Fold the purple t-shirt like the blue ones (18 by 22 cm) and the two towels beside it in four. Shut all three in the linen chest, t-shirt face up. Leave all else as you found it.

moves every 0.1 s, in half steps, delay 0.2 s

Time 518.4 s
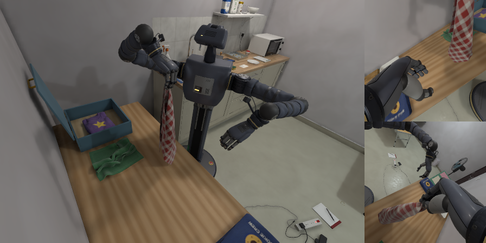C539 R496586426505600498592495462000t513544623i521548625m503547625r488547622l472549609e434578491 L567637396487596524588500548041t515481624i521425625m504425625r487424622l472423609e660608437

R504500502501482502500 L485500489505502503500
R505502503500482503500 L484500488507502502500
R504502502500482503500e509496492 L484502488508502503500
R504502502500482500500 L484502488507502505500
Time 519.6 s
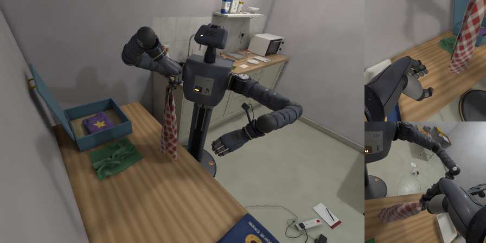C539 R499587427502600500600498500000t513545623i522549625m503547625r488547622l472549609e440579483 L556638388481590539589499545041t515481624i521425625m504425625r487424622l472423609e648610428

R503504500500484503500 L481500490507500505500e480498486
R503508500500488500500 L480502489510502505500
R500512500500490500500 L480506489511504504500
R498516501 L478508490511504506500
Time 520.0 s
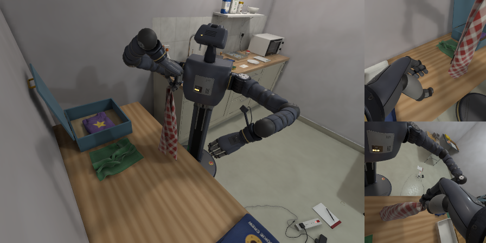C539 R499588427500600500599500513000t513545623i522549625m503547625r488547622l472549609e443579480 L552637386478587544590500544041t515481624i521425625m504425625r487424622l472423609e644610425

R498522501500496500500 L478512493511502506500
R500524500 L479514494510502505500
R501524502500498500500e492508507 L480514496510504505500
R501522502 L485512495508502503500
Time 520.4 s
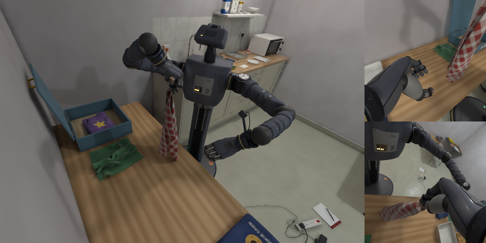C539 R499593427500600500598500518000t513545623i522549625m503548625r488547622l472549609e442582479 L547640384476582553591500542041t515481624i521425625m504425625r487424622l472423609e636613421

R500518500500498500500 L487510498507502502500
R500514500 L490508498505502503500
R500510500500498500500 L493506498504500502500
L497502500
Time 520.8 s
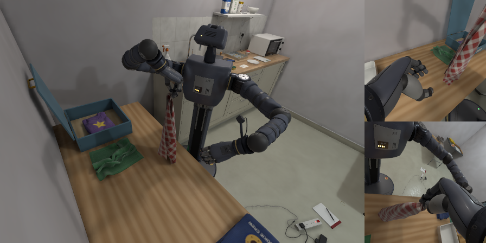C539 R499597427500600500598500519000t513545623i522549625m503548625r488547622l472549609e441583479 L543642383475578558592500540041t515481624i521425625m504425625r487424622l472423609e633615420

R500502503
R500500503
hold
hold
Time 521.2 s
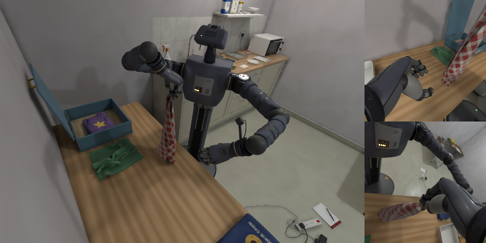C539 R499599427500600500598500519000t513545623i522549625m503548625r488547622l472549609e440584480 L542643383475577559592500540041t515481624i521425625m504425625r487424622l472423609e631616420

hold
hold
hold
hold
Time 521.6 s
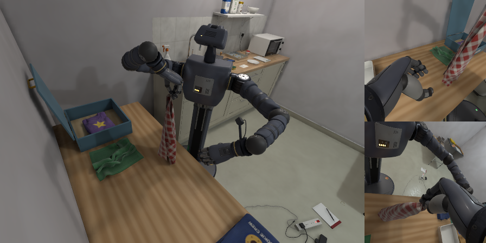C539 R499599427500600500598500519000t513545623i522549625m503548625r488547622l472549609e440584480 L542643383475577559592500540041t515481624i521425625m504425625r487424622l472423609e631616420

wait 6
L492504507501496502500
L486508515503490503500
L480512525507484505500e525504510
L475516532508478506500
L472518535508476506500
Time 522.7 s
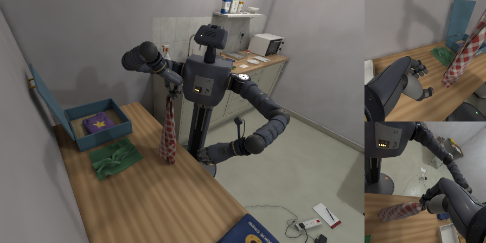C539 R499599427500600500598500519000t513545623i522549625m503548625r488547622l472549609e440584480 L540644385470575559590501544041t515481624i521425625m504425625r487424622l472423609e635617421

L472516535508476506500
L472516535508476506500
L472518535507476508500
L472518535508476509500
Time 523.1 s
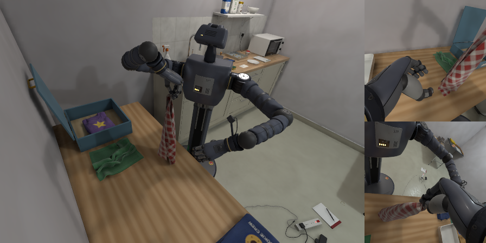C539 R499599427500600500598500519000t513545623i522549625m503548625r488547622l472549609e440584480 L533647393456570557580501560041t515481624i521425625m504425625r487424622l472423609e641619424

L472518535509476508500
L470516536508476506500e510480502
L471514533508476506500
L474514531507480505500
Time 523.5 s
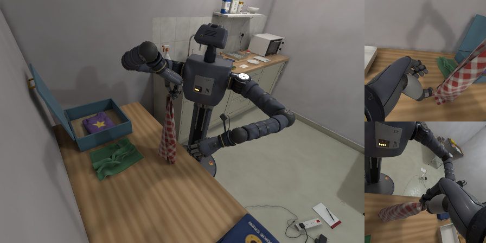C539 R499599427500600500598500519000t513545623i522549625m503548625r488547622l472549609e440584480 L526651400442564551567502574041t515481624i521425625m504425625r487424622l472423609e644618426

L478512527505482506500
L483510520504486505500
L489506515504490502500
L494502508
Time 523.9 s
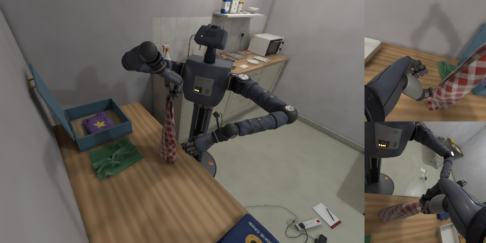C539 R499599427500600500598500519000t513545623i522549625m503548625r488547622l472549609e440584479 L521654406433559545556501583041t515481624i521425625m504425625r487424622l472423609e643612425

L498500501501498502500
L500500500
hold
Lt500496500i500503500m500504500r500504500l500505500
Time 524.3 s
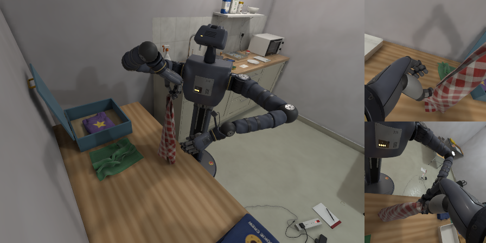C539 R499599427500600500598500519000t513545623i522549625m503548625r488547622l472549609e440584479 L519654408431557543553500585041t515481624i521425625m504425625r487424622l472423609e643612424

L494500502t500495500i500504500r500505500
L488502505m500504500r500505500l500505500
L484504509t500496500i500504500m500504500r500504500l500503500
L479506510i500501500m500501500
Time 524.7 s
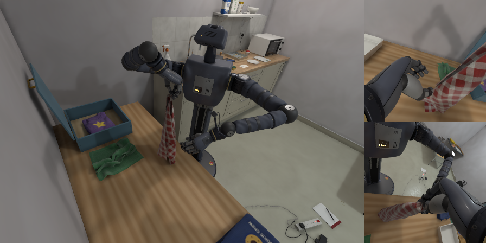C539 R499599427500600500598500519000t513545623i522549625m503548625r488547622l472549609e440584480 L518655408430557543553500585035t515478624i521428625m504428625r487428622l472427609e642613424

L478506511t501484496i499507499m500504499e482508492
L478506511t500497500i500501500m500501500e479508491
L479508510t501487497i500507499m500505499e485520495
L481510511t500508502i500498501m500499501e485520495
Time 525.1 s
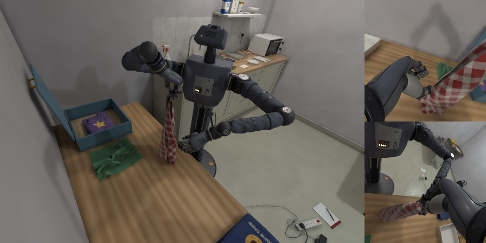C539 R499599427500600500598500519000t513545623i522549625m503548625r488547622l472549609e440584480 L515656410431557543553500585027t515472624i521431625m504431625r487431622l472429609e639615423

L481510511e482518494
L481510511e483522496
L479510510e485526497
L481512511
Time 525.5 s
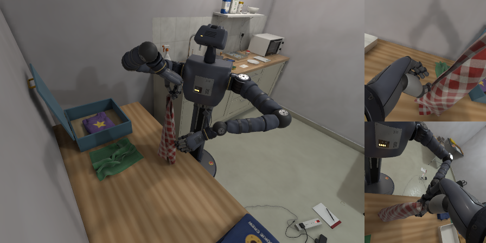C539 R499599427500600500598500519000t513545623i522549625m503548625r488547622l472549609e440584480 L510658412431557543553500585023t515471624i521433625m504432625r487431622l472429609e635619421

L484512512
L487512509
L490508506
L494506505
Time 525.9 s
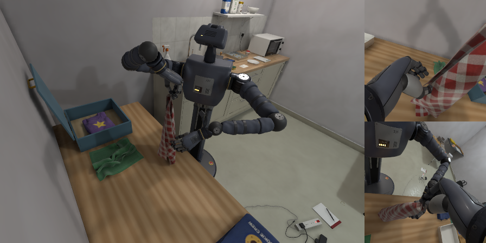C539 R499599427500600500598500519000t513545623i522549625m503548625r488547622l472549609e440584480 L505661415430557543553500585028t515474624i521432625m504431625r487431622l472429609e631625421

hold
hold
hold
L497504503
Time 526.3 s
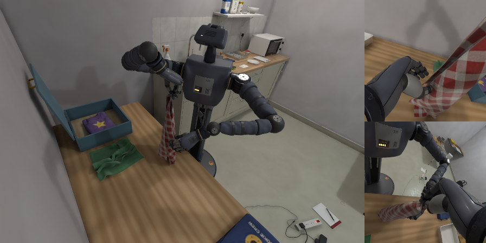C539 R499599427500600500598500519000t513545623i522549625m503548625r488547622l472549609e440584480 L504662416430557543553500585028t515475624i521432625m504431625r487431622l472429609e630626421

L494506505
hold
hold
hold
Lt500499500i500502500m500502500r500502500l500502500
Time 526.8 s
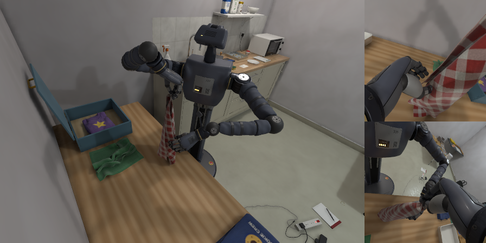C539 R499599427500600500598500519000t513545623i522549625m503548625r488547622l472549609e440584480 L503663416430557543553500585028t515475624i521432625m504431625r487431622l472429609e630627421

Lt500495500i500505500m500505500r500505500l500505500
Li500505500m500505500l500505500
Lt500496500i500506500m500505500r500505500l500505500
Lt500496500i500506500m500505500r500505500l500505500
Li500506500m500505500r500505500l500505500
Lt500496500i500506500m500505500r500505500l501505500
